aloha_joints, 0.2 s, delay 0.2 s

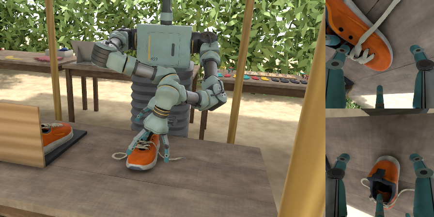R joints 86 2 -109 104 119 -108 81, 375 -6 77, 1 -29 -96, 53 81 -24, 142, tips 0 -82 147, 71 41 147, -71 41 147. L joints 55 9 -48 74 97 -118 -16, 562 15 69, -2 -29 -96, 21 93 -29, 142, tips 0 83 146, 71 -41 147, -71 -41 147. Torso joints 393. Base. Camera 1448 172 535, -94 -11 -32, -13 99 5
[0.954, 0.164, -0.833, 1.289, 1.693, -2.066, -0.285, 1.00, 0.000, 0.083, 0.146, 0.071, -0.041, 0.147, -0.071, -0.041, 0.147, 1.497, 0.032, -1.904, 1.818, 2.078, -1.893, 1.407, 1.00, 0.000, -0.082, 0.147, 0.071, 0.041, 0.147, -0.071, 0.041, 0.147, 0.393, 0.000, 0.000, 0.000]

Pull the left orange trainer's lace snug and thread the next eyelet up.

[0.934, 0.151, -0.832, 1.266, 1.652, -2.034, -0.320, 1.00, 0.000, 0.083, 0.146, 0.071, -0.041, 0.147, -0.071, -0.041, 0.146, 1.467, 0.041, -1.915, 1.809, 2.040, -1.883, 1.395, 1.00, 0.000, -0.083, 0.147, 0.071, 0.041, 0.147, -0.071, 0.041, 0.147, 0.393, 0.000, 0.000, 0.000]
